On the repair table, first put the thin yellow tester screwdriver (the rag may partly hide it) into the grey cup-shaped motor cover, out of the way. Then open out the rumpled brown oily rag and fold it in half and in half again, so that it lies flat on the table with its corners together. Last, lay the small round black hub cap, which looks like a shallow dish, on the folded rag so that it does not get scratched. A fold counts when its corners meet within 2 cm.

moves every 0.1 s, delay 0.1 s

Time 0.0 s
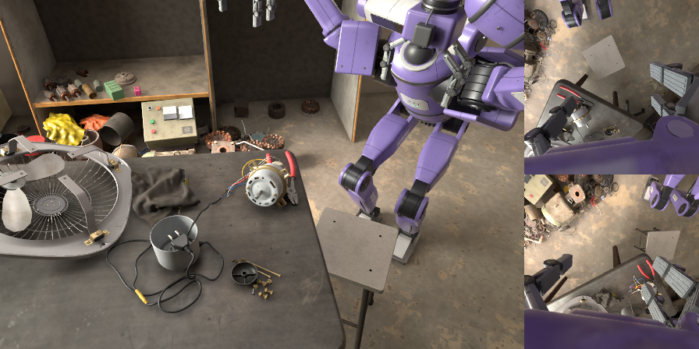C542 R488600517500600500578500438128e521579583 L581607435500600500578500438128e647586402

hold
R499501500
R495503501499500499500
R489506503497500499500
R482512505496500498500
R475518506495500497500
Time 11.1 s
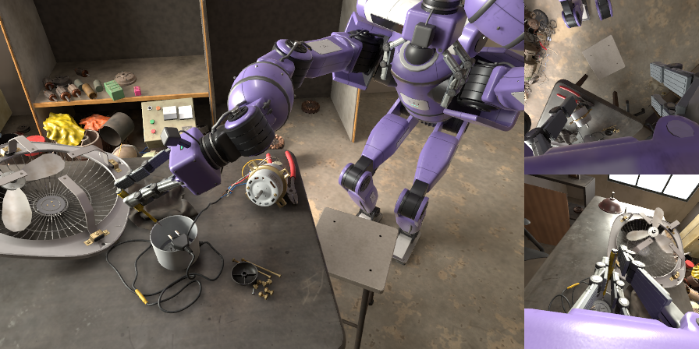C542 R442633382414549488487501599011e516612470 L581607435500600500578500438128e647586402

R505525500
R506523500
R506520501500501500500
R507518501
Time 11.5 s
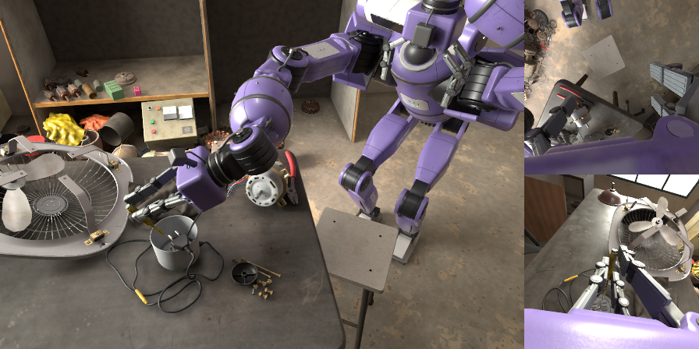C542 R444643382414550489488500599011e513616471 L581607435500600500578500438128e647586402

R508517501
R507515501
R506513501e498501502
R504509501
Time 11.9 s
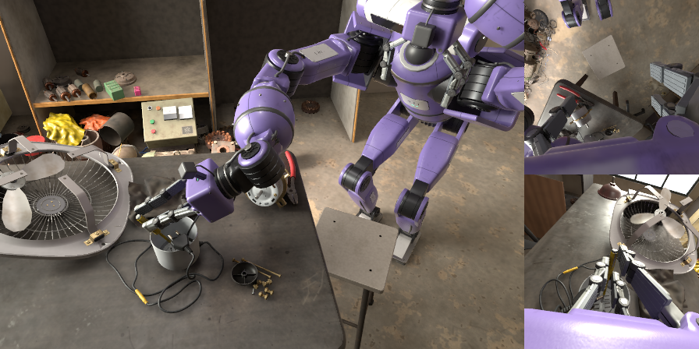C542 R447650382414550490489500599011e511619472 L581607435500600500578500438128e647586402

R503505500
R501503500
hold
R500500500
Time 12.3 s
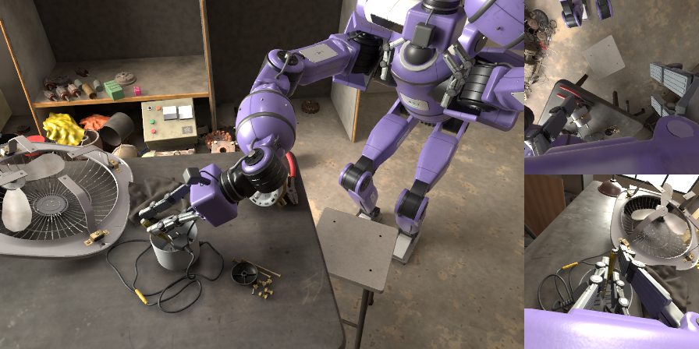C542 R448653383414550490489500599011e511619472 L581607435500600500578500438128e647586402

hold
R500500500500500500513
R500500500
hold
hold
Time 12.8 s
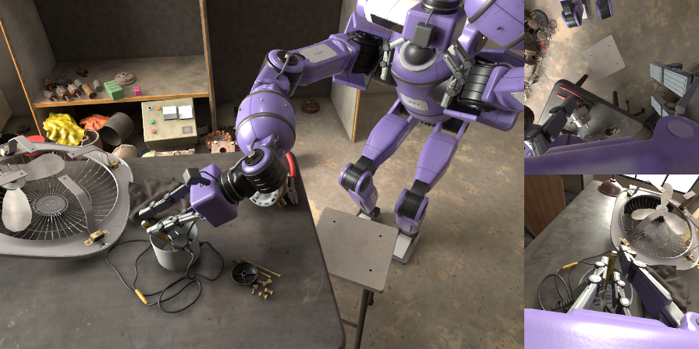C542 R448653383414550490489500599021e511619472 L581607435500600500578500438128e647586402

hold
hold
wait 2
R500499500
R500497500
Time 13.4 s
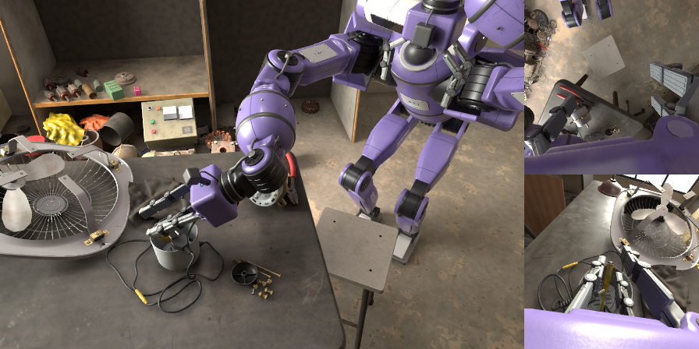C542 R448653383414550490489500599025e511619472 L581607435500600500578500438128e647586402

R501494500
R501489500
R502483500
R502477500
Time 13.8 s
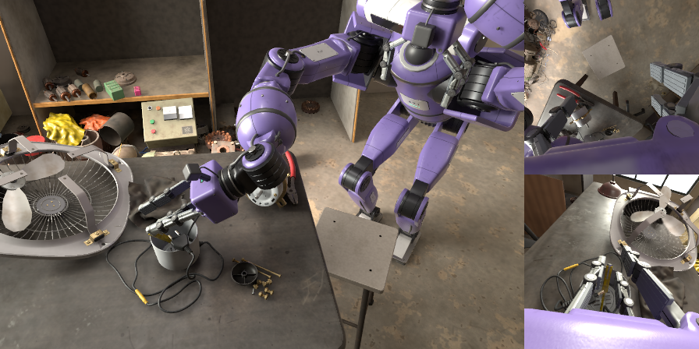C542 R448650383414550490489500599025e511618472 L581607435500600500578500438128e647586402

R501473501
R501472501
R501473500
R501480499
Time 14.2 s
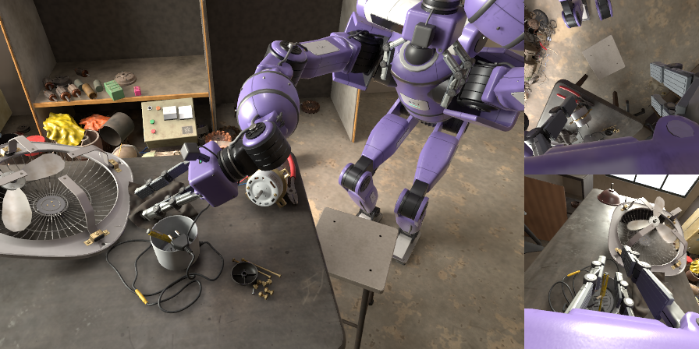C542 R449638383414550490489500599025e513613472 L581607435500600500578500438128e647586402

R500487500
R499494500
hold
hold
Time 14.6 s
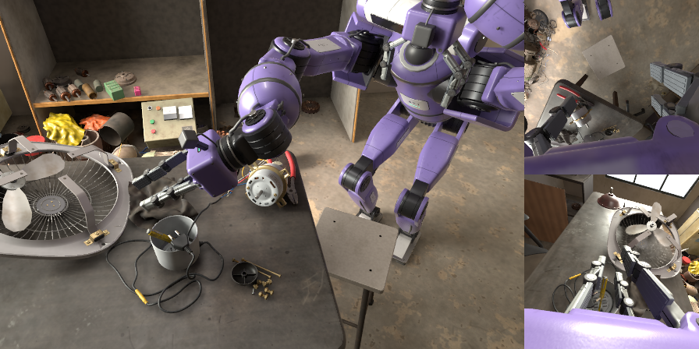C542 R449633383414550490489500599025e515610472 L581607435500600500578500438128e647586402

hold
R499504503501499497540
R496507508503497493540
R492512515504495488540
R490518520505493483540e480496522
